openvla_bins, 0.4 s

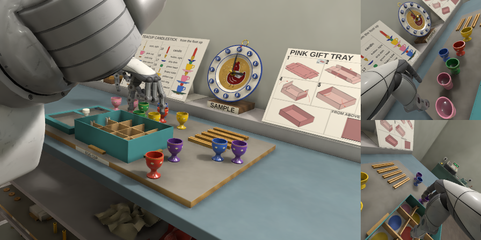R -98 -36 840, -2 97 26, 89 14 -44, 59, tips 10 0 134, 16 103 135, 6 47 80, -11 43 71. L -220 -133 1214, -7 95 29, -93 4 -37, 32, tips 13 -17 134, 16 -84 136, 7 -47 80, -11 -43 71. Camera 349, 7 -95 -29

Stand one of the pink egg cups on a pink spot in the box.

157 118 174 133 73 116 88 130 138 128 128 117 128 128 128 128 128 128 128 117 125 113 128 128 128 79 128 128 128 128 128 128 128 128 128 128 128 128
